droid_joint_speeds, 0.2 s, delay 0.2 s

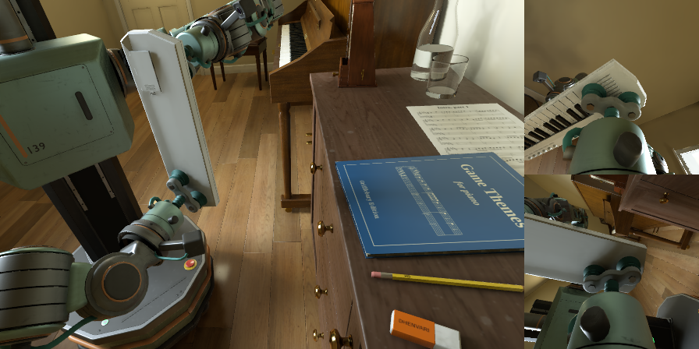R joints 69 10 122 68 63 -51 99, 508 110 486, -51 86 1, 42 26 -87, 0. L joints 132 65 59 127 -5 -4 150, 505 126 687, 46 -89 -1, -65 -35 68, 40. Torso joints 429. Camera 894 -29 782, -64 49 -59, 65 75 -8

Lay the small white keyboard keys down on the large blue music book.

[0.19, 0.14, -0.18, -0.15, 0.10, -0.24, -0.14, 1.00, 0.21, 0.27, 0.00, 0.06, 0.19, -0.21, 0.08, 0.00, 0.000]
